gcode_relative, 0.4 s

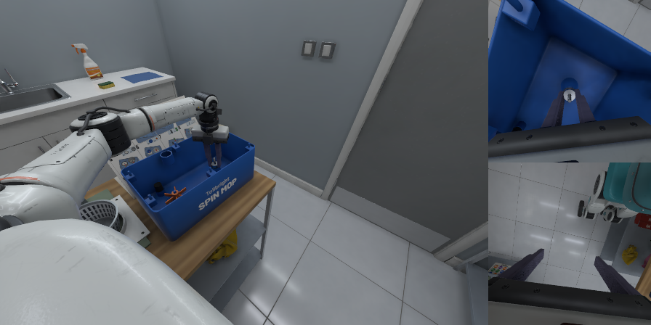R 301 -301 322, 0 0 -100, 0 100 0, 128. L 538 469 87, -1 -1 -100, 45 -89 0, 27. Base. Head 34 40. Camera 140 48 569, 63 43 -65, 56 -83 0

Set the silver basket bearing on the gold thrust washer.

T2 G91 G1 X0.0 Y0.0 Z0.0 A0.0 B0.0 C0.0 S42.1
